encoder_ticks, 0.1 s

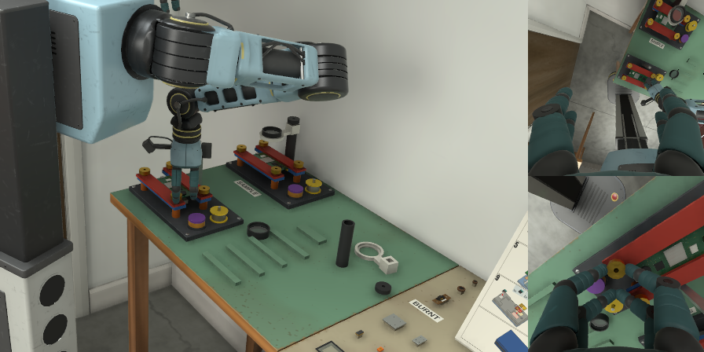R joints 79 34 -117 125 -118 70 -116, 292 -88 68, 0 0 -100, 82 57 0, 19, tips 19 -17 130, 19 18 131, -19 6 126, -19 -6 126. L joints 128 36 -97 104 -57 97 -22, 398 107 438, 0 0 -100, 0 -100 0, 112, tips 19 66 131, 19 -66 131, -19 -66 131, -19 66 131. Torso joints 755. Base. Camera -737 -825 759, 79 42 -45, 50 -86 8
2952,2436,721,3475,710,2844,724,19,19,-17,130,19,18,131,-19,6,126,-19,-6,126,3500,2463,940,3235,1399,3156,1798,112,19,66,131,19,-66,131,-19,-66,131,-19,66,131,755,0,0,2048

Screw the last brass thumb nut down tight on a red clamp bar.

2881,2468,776,3500,669,2897,1150,4,19,-3,125,19,-4,122,-19,-1,123,-19,1,123,3500,2463,940,3235,1399,3156,1799,112,19,66,131,19,-66,131,-19,-66,131,-19,66,131,755,0,0,2048
